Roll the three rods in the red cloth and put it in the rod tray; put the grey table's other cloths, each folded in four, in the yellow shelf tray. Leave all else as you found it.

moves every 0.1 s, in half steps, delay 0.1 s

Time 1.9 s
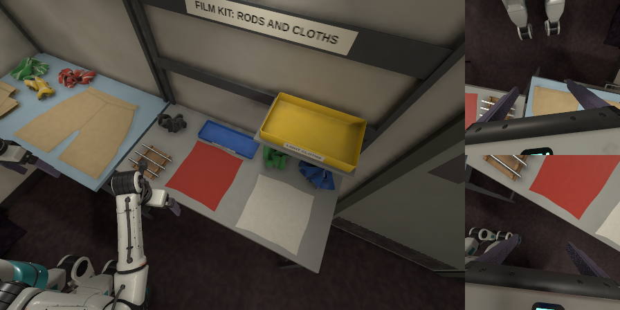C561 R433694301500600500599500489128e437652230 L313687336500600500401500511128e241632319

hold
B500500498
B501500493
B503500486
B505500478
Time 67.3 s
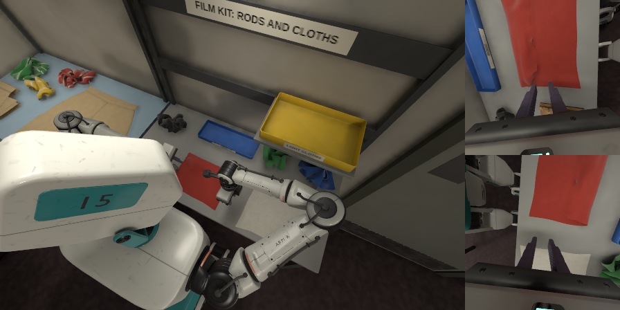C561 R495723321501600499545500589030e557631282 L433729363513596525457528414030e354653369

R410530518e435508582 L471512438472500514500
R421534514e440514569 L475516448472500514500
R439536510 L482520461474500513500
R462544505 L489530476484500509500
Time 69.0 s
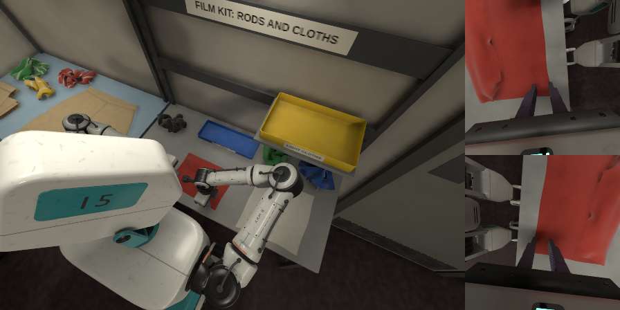C561 R473743325500600500545500589030e538641307 L426743348500600500455500411030e356658370

hold
hold
R500502500 L500502500
R500504500 L500504500
R500504500 L500506500
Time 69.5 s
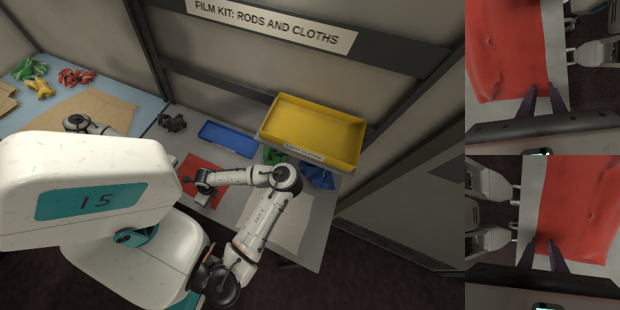C561 R473744325500600500545500589030e538641307 L426744348500600500455500411030e356658370

R500506500 L500508502
hold
hold
R500506500500500500495 L500508502500500500495
R500506502
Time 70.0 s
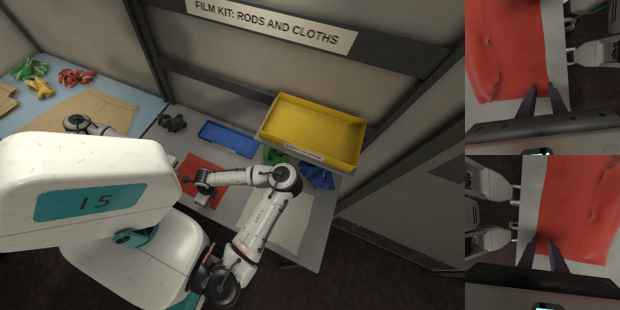C561 R473744325500600500545500589030e537641308 L426744348500600500455500411030e356659370

R503504504500500500490 L503506504502500500490
L503506505
R503506505500500500490 L503506505500500500495
R503504505500500500495 L502506508
R503504505500500500490 L502506508500500498495
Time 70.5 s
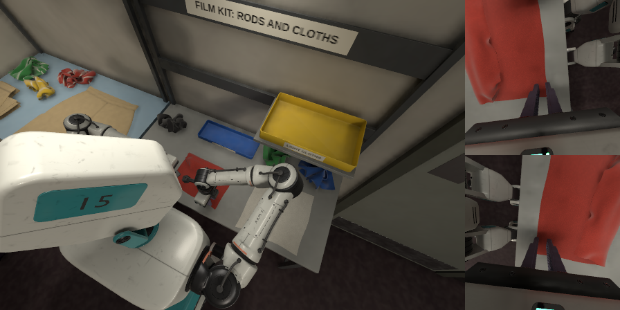C561 R474744325500600500545500590021e538641307 L427744348500600500455500411017e357659370

R503506505
R503506505500500500490 L501504506502500500493
R505506505500500500494 L504504507502500500493
R505506505500500500494 L504506507500500500495
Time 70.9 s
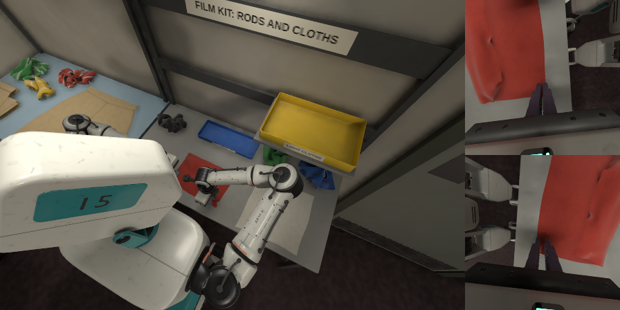C561 R474744326500600500544500590012e538642307 L427744349500600500455500411003e357659370

R503506504
R503504504500502498495 L500506502
R502506502
R502506502500500500500
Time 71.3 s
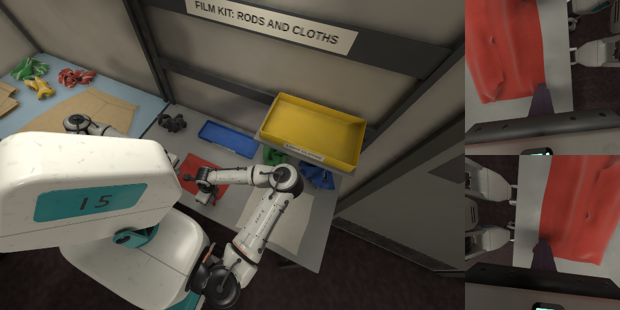C561 R474744327500600500545500589000e538642307 L427744350500600500455500411000e357659370

hold
hold
R503494504 L501496506
R505482507 L504484507
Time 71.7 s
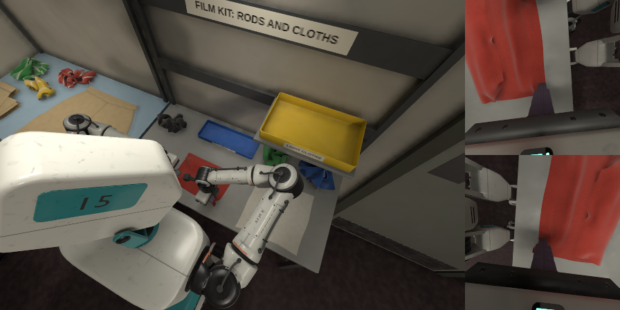C561 R474744327500600500544500590000e538642307 L427744350500600500455500411000e357659370

R505474507 L506474509
R504474507 L504474507500498502500
R501486504 L501484504
L502494502500500500500
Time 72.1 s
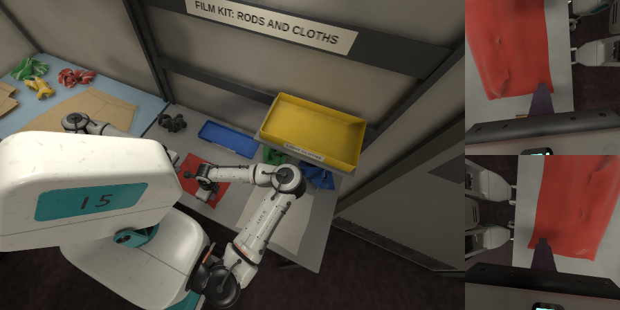C561 R475739328500600500545500589000e539639306 L428739352500600500456500410000e357656370

L500500500
hold
R500500500500500500523 L500500500500500500523
R502500498 L500500498
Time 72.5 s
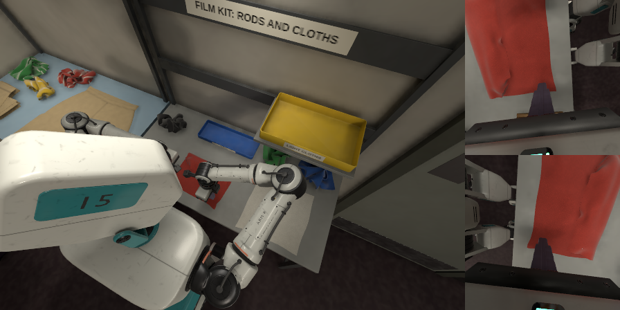C561 R475739328500600500545500589000e539639306 L428739352500600500456500410000e357656370

R503502495500500500540 L499502496500500500540
R503504493500500500540 L497504495500500500540
R503506495500500500540 L497506496500500500540
R502510498500500500525 L500510498500500500528
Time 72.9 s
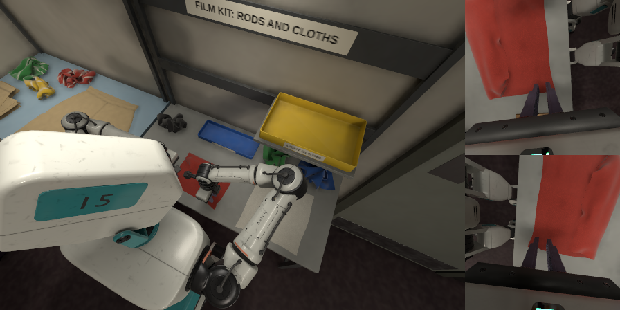C561 R476739327500600500545500590031e540639305 L428739351500600500456500410029e357656370

R500512500 L500512500
R500516500 L500516500
R500520500 L500520500
R500514500 L500516500
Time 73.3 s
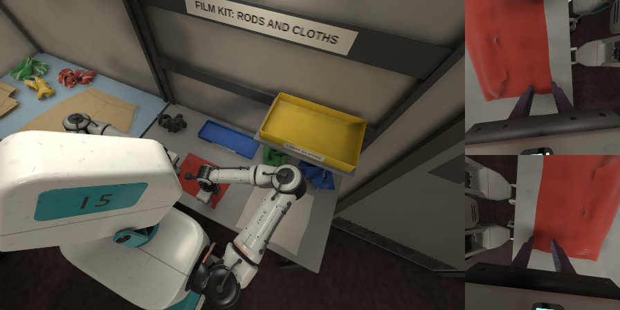C561 R476742327500600500545500590045e540641306 L428742351500600500456500410046e357658370

R500506500
hold
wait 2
R500502500 L500502500
R500504500 L500504500
